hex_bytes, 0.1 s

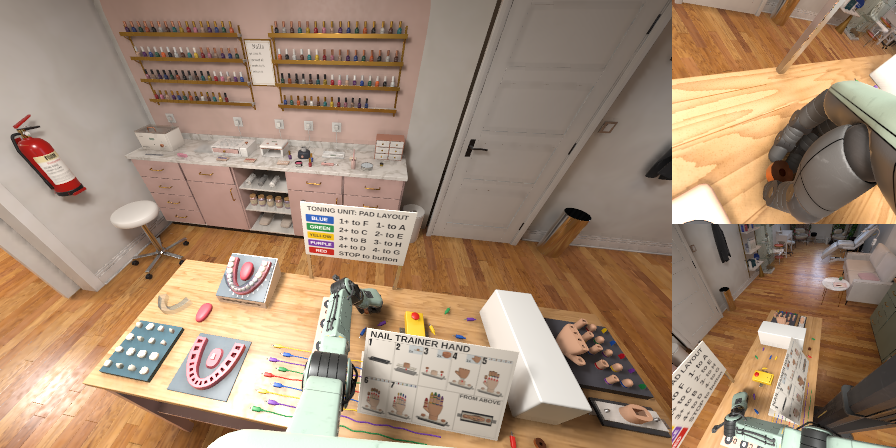R 132 946 555, 0 100 0, 94 0 35, 19, tips 20 36 148, 31 75 150, 8 75 150, -14 48 77. Base. Head -86 40. Camera 1817, 0 64 76, 100 0 0

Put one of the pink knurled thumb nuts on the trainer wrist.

7FD7F777D8017FE7B9F6F8008008008008008008008008008008057E9800800800800800
